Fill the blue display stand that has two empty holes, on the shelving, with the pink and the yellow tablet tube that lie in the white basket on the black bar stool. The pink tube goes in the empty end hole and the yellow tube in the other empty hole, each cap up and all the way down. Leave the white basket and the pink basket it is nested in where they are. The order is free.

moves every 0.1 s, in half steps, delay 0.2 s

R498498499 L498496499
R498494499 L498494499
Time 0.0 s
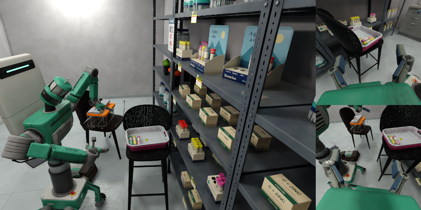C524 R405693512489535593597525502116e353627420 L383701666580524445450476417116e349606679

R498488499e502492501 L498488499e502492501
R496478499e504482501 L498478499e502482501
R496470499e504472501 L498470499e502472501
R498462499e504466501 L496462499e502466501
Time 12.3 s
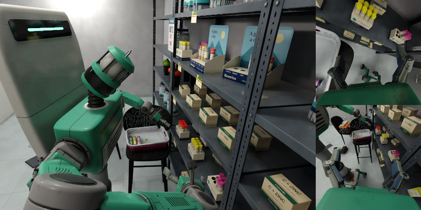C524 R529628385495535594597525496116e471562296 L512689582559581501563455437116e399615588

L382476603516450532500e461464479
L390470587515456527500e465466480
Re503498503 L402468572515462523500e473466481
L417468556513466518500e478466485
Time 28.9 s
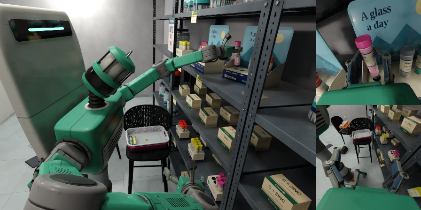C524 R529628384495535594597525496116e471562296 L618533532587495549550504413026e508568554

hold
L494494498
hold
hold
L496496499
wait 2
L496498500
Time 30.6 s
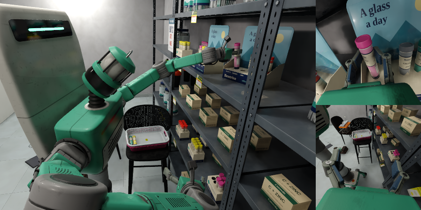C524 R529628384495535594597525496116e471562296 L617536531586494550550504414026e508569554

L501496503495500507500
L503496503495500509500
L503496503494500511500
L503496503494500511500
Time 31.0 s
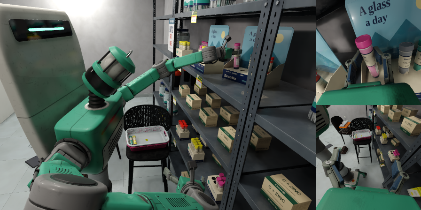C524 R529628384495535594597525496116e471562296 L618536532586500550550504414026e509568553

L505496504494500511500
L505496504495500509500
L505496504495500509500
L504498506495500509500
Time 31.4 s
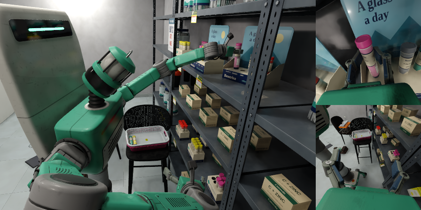C524 R529628384495535594597525496116e471562296 L620536533586508550550504413026e510566550

L504500506497500507500
L502502505498500506500
L503502503496500505500
L501504503
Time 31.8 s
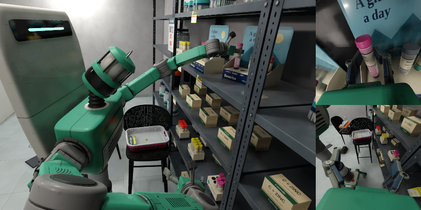C524 R529628384495535594597525496116e471562296 L622537534585515550550504413026e511565548

L499506502
L497508501
L497508501
L497510501
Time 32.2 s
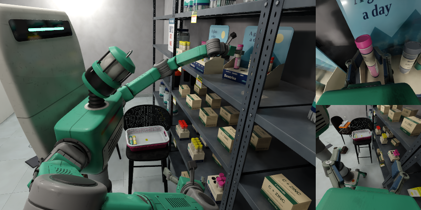C524 R529628384495535594597525496116e471562296 L622538534585517550550504413026e511566548

L497510501
L497508501
L497506501e508514497
L497508501
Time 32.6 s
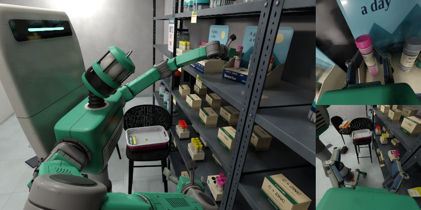C524 R529628384495535594597525496116e471562296 L622541534585517550550504413026e511567549

L497508501
L497506501
L497508501
L497508501
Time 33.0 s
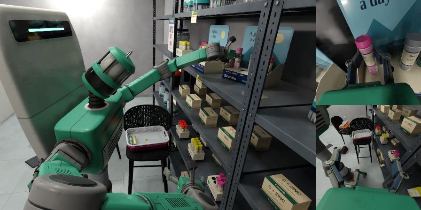C524 R529628384495535594597525496116e471562296 L622543534585517550550504413026e511569550

L497508501
L497508501
L497508501
L497508501
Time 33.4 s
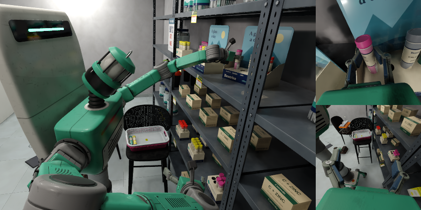C524 R529628384495535594597525496116e471562296 L622546534585517550550504413026e511570551

L497508501
L497508501
L497506501
L497502501
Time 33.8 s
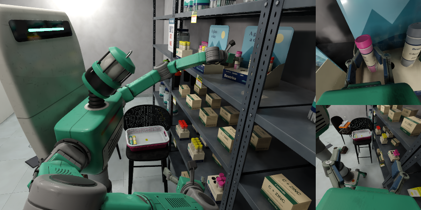C524 R529628384495535594597525496116e471562296 L622548534585517550550504413026e511571552

L497504501
hold
hold
L497498501500500500500
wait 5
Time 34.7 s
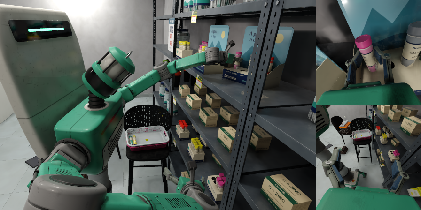C524 R529628384495535594597525496116e471562296 L622548534585516550550504413026e511571552

hold
hold
L497496501500500500510
L497498501500500500508
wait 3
L496496500
hold
hold
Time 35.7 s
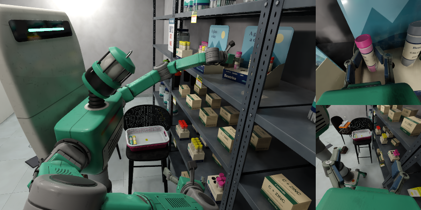C524 R529628384495535594597525496116e471562296 L622548534585516550550504413034e511571552

hold
L493498497
L486500492499500502500
L473498487
L462492481
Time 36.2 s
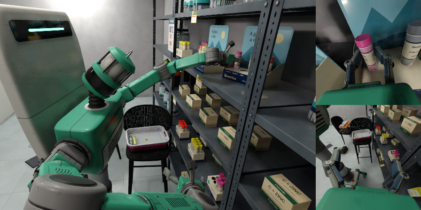C524 R529628384495535594597525496116e471562296 L621549533585517550550504413034e511571553

L448486474
L436482467500500500506
L425476461
L418472458498500499510
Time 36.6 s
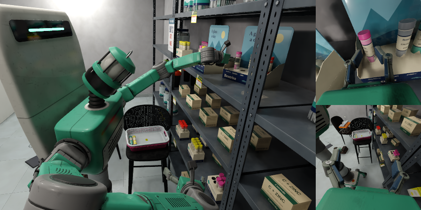C524 R529628384495535594597525496116e471562296 L611547528585517549549504413034e508569556

L411468458
L407466456498498499511
L406466460498498499500
L408470467498498499500
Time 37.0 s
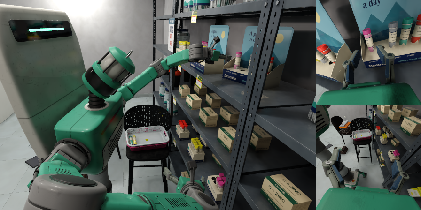C524 R529628384495535594597525496116e471562296 L593541518586516549549503413047e504564557

L416478490496498500500e486490508
L425486517495498502500
L438500549495500507500
L446508576495500507500
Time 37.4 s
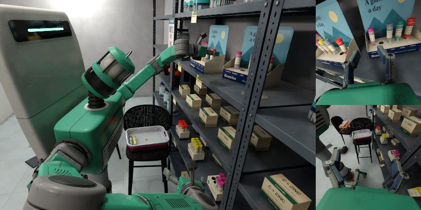C524 R529628384495535594597525496116e471562296 L575537515585517549550501413047e499562560

L451514595495498509500
L455518601495498509500
L455518601495500509500
L455518601495500509500
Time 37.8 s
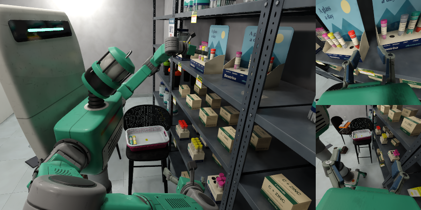C524 R529628384495535594597525496116e471562296 L564540533584523549550501413047e488568574

L455518601495500509500
L454518598495500507500
L455518596495500507500
L457518597496500509500
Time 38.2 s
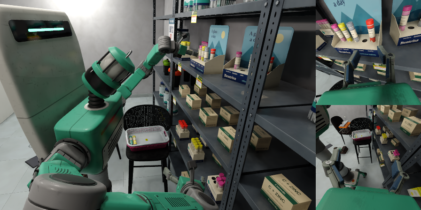C524 R529628384495535594597525496116e471562296 L555544555583530547550500413047e475579587

L455516596496498509500
L455518596495498509500
L455522592495498507500
L455530586495496507500
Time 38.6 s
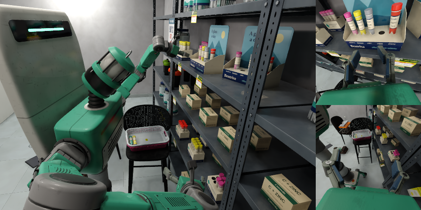C524 R529628384495535594597525496116e471562296 L546549576581537546550500413047e462590594

L453542574495494509500
L452556563493490508500
L453568551493486508500
L451578544493482508500
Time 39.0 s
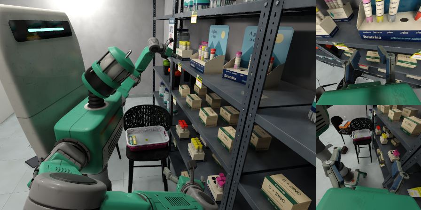C524 R529628385495535594597525496116e471562296 L536559593576543548553499415047e451601597

L451584539492482510500e447552504
L450588537490482509500e442552500
L450588537491480507500e442548495
L450588537491480507500e439544492
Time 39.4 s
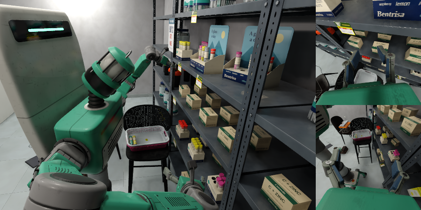C524 R529628384495535594597525496116e471562296 L526578603567551554564498423047e439613598

L452588537490482509500e442542489
L452588537490482509500
L450588537490482509500
L450588537492480510500
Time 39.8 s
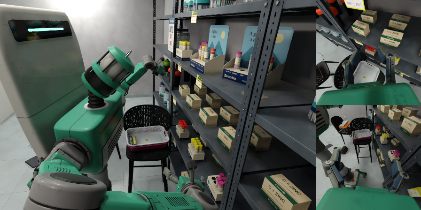C524 R529628384495535594597525496116e471562296 L516598611556558559574497433047e426624595

L450586535493482508500
L450586535491482507500
L450588537490482509500
L452588537490482509500
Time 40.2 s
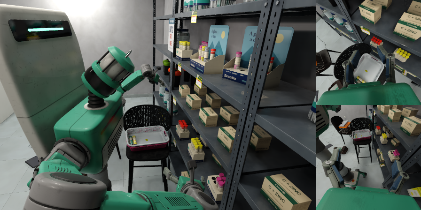C524 R529628384495535594597525496116e471562296 L505618619543565562583497444047e414633590

L450588537491480507500
L449588532491480507500
L448588525486482508500
L447588516483482506500
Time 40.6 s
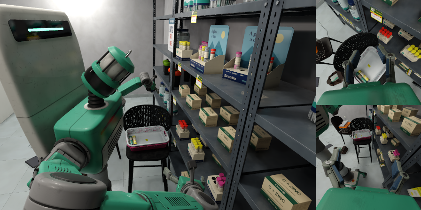C524 R529628384495535594597525496116e471562296 L495638628530572562590499457047e404639584

L444588507481480506500
L443588498477480504500
L442588491473480503500
L441588486471478504500e465502478
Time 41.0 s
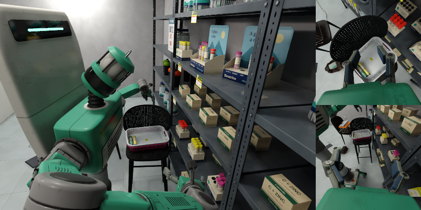C524 R529628384495535594597525496116e471562296 L483658630519582554596498471047e397644578

L442590484471478504500e461486483
L440590484471480504500e459468489
L440590484471480502500e459452495
L441588486471480502500e467442502
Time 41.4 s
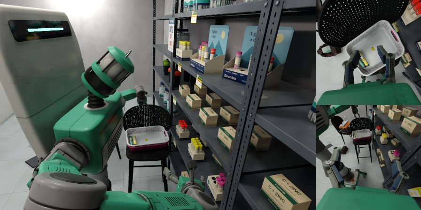C524 R529628384495535594597525496116e471562296 L471679627509592538599495487047e389642573

L442588484471480502500e479438509
L444588485471480502500e489442513
L451588488471480502500e505448521
L459586489471484502500e523458530
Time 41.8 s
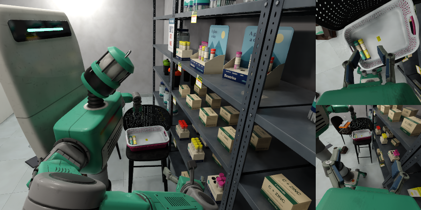C524 R529628384495535594597525496116e471562296 L459699624503598518600496504047e384630575

L471584491471486502500e529492524
L481580495472488500500e533530515
L489570496475490497500e533540510
L495558496481494499500e531536508
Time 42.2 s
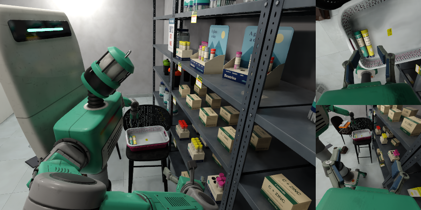C524 R529628384495535594597525496116e471562296 L453718622501600497599500516047e390628580

L500538496487496499500
L500522496492498499500
L497508497
hold
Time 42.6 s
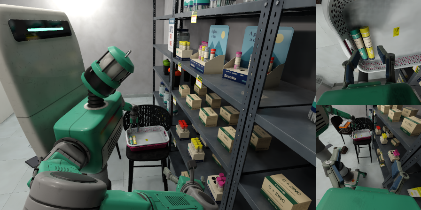C524 R529628385495535594597525496116e471562296 L452729622502599485598501519047e395634581

hold
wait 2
L501498498
hold
hold
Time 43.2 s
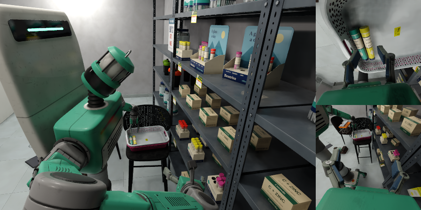C524 R529628384495535594597525496116e471562296 L452729622502599485598501519047e395634581

hold
L501508498
L501522496500498500500
L504540495
L508550497
